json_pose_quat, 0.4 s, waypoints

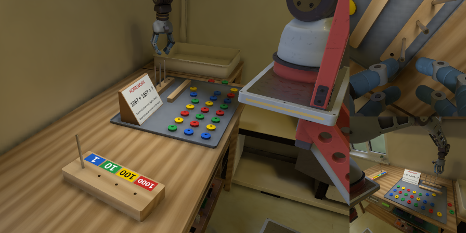R 853 -293 195, 5 -4 -100, 64 77 0, 18, tips 18 -17 146, 18 17 147, -18 17 146, -18 -16 146. Base. Camera 58 801 587, 48 -73 -49, -83 -55 1
{"arm": {"position": [0.853, -0.293, 0.195], "rotation": [0.030, 0.339, 0.940, -0.008], "gripper": 0.018, "thumb": [0.018, -0.017, 0.146], "index": [0.018, 0.017, 0.147], "middle": [-0.018, 0.017, 0.146], "ring": [-0.018, -0.016, 0.146]}, "base": [0.000, 0.000, 0.000]}

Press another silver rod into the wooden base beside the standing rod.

{"arm": {"position": [0.856, -0.304, 0.195], "rotation": [0.032, 0.339, 0.940, -0.010]}}
